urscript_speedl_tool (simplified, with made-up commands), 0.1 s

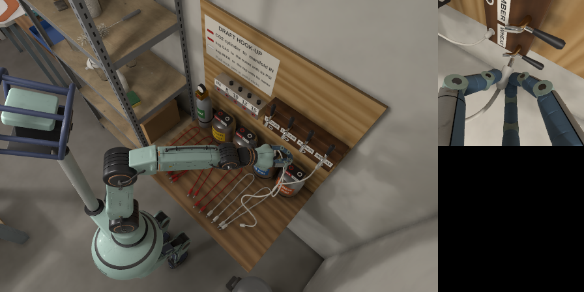R 262 919 467, 93 35 15, 36 -93 -5, 6, tips 0 -23 145, 5 1 147, -4 2 146. Base. Camera 1444, 0 87 49, 100 0 0

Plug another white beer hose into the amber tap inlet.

speedl(in_tool([0.062, -0.093, 0.084, -0.69, 0.02, -0.28]), a=5)
rq_move(189)
set_thumb([0.000, 0.000, 0.000])
set_index([0.000, 0.000, 0.000])
set_middle([0.000, 0.000, 0.000])
set_base([0.000, 0.000, 0.00])
